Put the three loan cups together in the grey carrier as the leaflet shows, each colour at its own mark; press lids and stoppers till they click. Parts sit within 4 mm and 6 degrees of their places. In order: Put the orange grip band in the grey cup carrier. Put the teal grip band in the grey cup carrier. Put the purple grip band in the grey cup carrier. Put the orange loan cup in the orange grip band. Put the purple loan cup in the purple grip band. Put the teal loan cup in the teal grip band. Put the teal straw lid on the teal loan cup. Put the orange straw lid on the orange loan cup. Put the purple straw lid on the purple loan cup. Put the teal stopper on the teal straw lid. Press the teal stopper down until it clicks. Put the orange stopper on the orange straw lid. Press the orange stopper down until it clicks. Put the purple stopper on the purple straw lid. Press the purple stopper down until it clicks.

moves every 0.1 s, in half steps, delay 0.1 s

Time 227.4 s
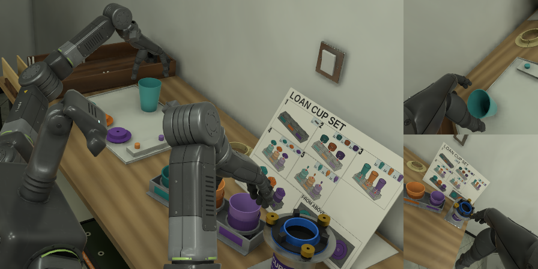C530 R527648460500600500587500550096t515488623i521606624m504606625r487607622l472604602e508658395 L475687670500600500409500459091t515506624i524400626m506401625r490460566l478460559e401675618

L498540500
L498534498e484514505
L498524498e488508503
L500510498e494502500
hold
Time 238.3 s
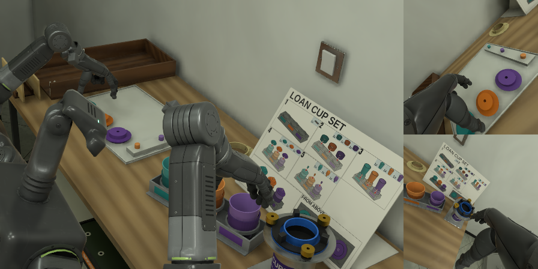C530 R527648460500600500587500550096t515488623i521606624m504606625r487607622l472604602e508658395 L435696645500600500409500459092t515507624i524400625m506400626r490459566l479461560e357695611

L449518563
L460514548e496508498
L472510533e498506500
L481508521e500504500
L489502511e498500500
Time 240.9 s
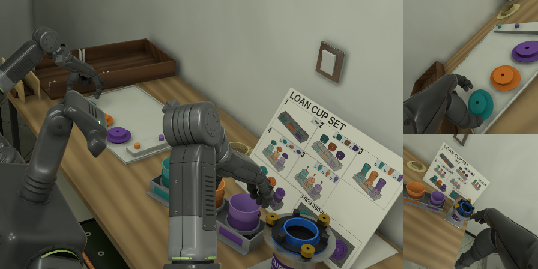C530 R527648460500600500587500550096t515488623i521606624m504606625r487607622l472604602e508658395 L423707662500600500409500458068t515495624i524412625m506411625r490459566l479461560e353698608

L498516498t500494500i500504500m500504500r500501500l500500499
Lt500502500i500501500m500501500r500500501l500500501
L500498498
Li500499500
hold
Lt500497500i500503500m500503500
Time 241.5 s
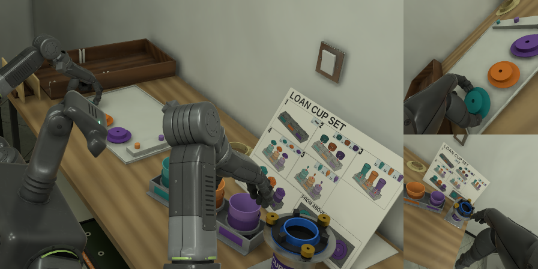C530 R527648460500600500587500550096t515488623i521606624m504606625r487607622l472604602e508658395 L423711662500600500409500458063t515492624i524414625m506414625r490460566l478461560e351699607

Lt500492500i500509500m500508500
Lt500488500i500512500m500512500
Lt500489500i500511500m500511500
Lt500496500i500501500m500501500
Lt501488498i499504499m500502499r500500497l501499498
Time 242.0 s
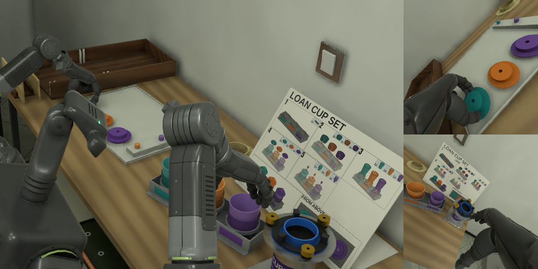C530 R527648460500600500587500550096t515488623i521606624m504606625r487607622l472604602e508658395 L423711662500600500409500458047t515485625i524423626m506424625r490460566l478461560e351699607

Lt502480496i499508498m500505497
Lm500507498r500500497l501500497
L500494496t502481496i499514498m500511498r500500497l500500498
L500478496l500500498
L502460494r500500497l500500498
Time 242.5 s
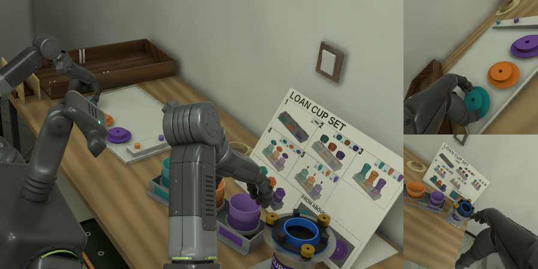C530 R527648460500600500587500550096t515488623i521606624m504606625r487607622l472604602e508658395 L423711662500600500409500458045t515483624i524423625m506424625r490460562l479460556e351699607

L509448486t502480496i498512498m500509498l501499498
L519444473t502479496r500499497l501499498
L530440458
L539440444r500499498l500500498
L551446431
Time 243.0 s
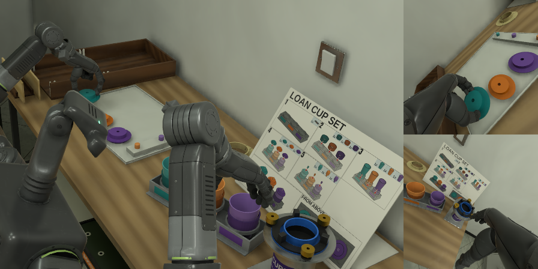C530 R527648460500600500587500550096t515488623i521606624m504606625r487607622l472604602e508658395 L428698656500600500409500458045t515483624i524423625m506424625r490459558l479459553e356696610

L558450421
L562456417r499499499l500499499
L564460413
L564466411
L566470411e545470514
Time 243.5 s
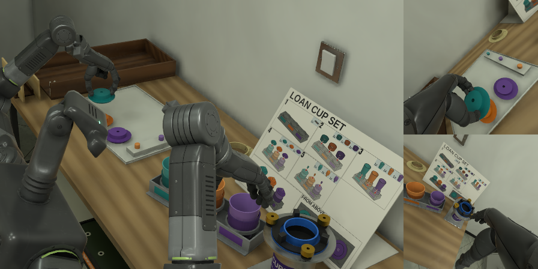C530 R527648460500600500587500550096t515488623i521606624m504606625r487607622l472604602e508658395 L441688638500600500409500458045t515483624i524423625m506424625r490458556l478459551e364692614

L564474413e547466514
L566476413e551464513
L566478413e559464513
L566478411e567460511
L566480411e566458507
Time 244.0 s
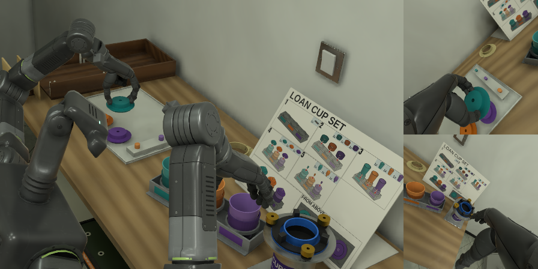C530 R527648460500600500587500550096t515488623i521606624m504606625r487607622l472604602e508658395 L460681613500600500409500458045t515483624i524423625m506424625r490458556l478458551e377683617

L566482411
L566484411
L566486411
L566488411
L566490411e581452480
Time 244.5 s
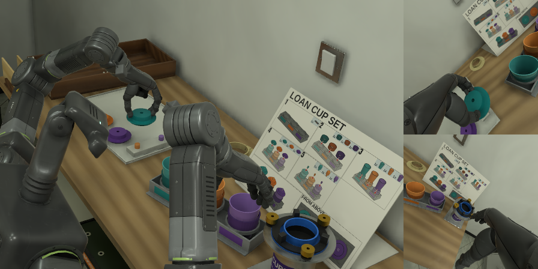C530 R527648459500600500587500550096t515488623i521606624m504606625r487607622l472604602e508658395 L477677590500600500409500458045t515483624i524423625m506424625r490458556l478458551e396672617

L566492413
L564492413
L560496417
L556500423
L547502438e560476467
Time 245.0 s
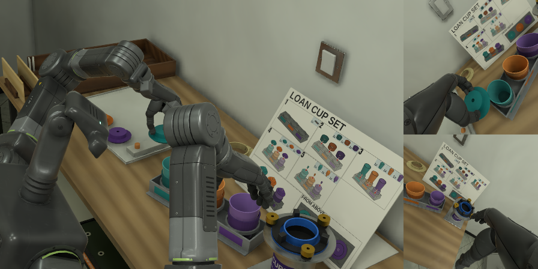C530 R527648459500600500587500550096t515488623i521606624m504606625r487607622l472604602e508658395 L492676570500600500409500458045t515483624i524423625m506424625r490458556l478458551e418661610

L536502450e545480472
L522502465e529488480
L515502477
L507502490
L502498494
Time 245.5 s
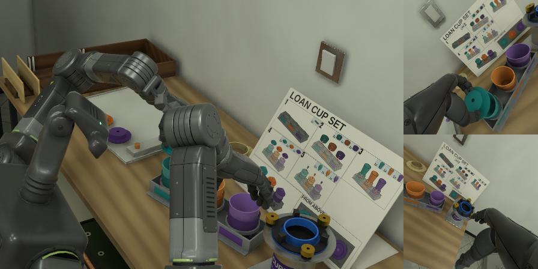C530 R527648459500600500587500550096t515488623i521606624m504606625r487607622l472604602e508658395 L501677557500600500409500458045t515483624i524423625m506424625r490458556l478458551e429656603

L498498498
hold
hold
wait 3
L494498504
hold
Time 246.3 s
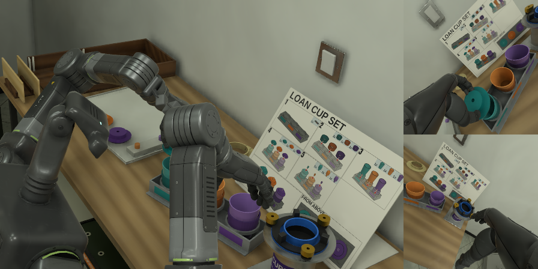C530 R527648459500600500587500550096t515488623i521606624m504606625r487607622l472604602e508658395 L502677557500600500409500458045t515483624i524423625m506424625r490458556l478458551e430656603

hold
hold
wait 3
L498512498
L500526498
L500536498
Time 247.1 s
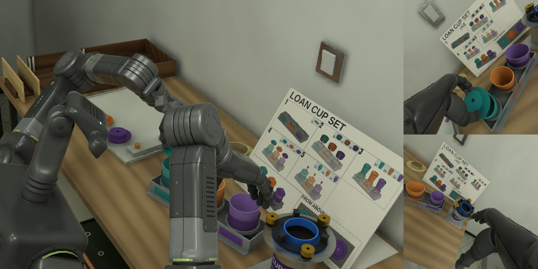C530 R527648459500600500587500550096t515488623i521606624m504606625r487607622l472604602e508658395 L501679557500600500409500458045t515483624i524423625m506424625r490458556l478458551e429657603

L498536500
L496534500
L496526500
L496518500
L498514500
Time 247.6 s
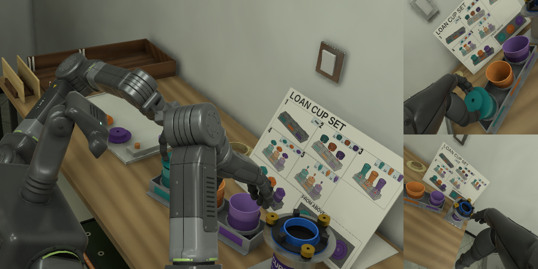C530 R527648459500600500587500550096t515488623i521606624m504606625r487607622l472604602e508658395 L501687557500600500409500458045t515483624i524423625m506424625r490458556l478458551e430661606

L498512502
L498512502
L496514500
L496518500
L496524500
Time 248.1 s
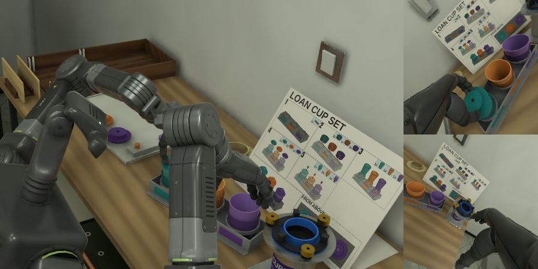C530 R527648459500600500587500550096t515488623i521606624m504606625r487607622l472604602e508658395 L502690557501600500409501458045t515483624i524423625m506424625r490458556l478458551e430662606

L496526500e500508504
L496528500e500508504
Le500508504
hold
hold
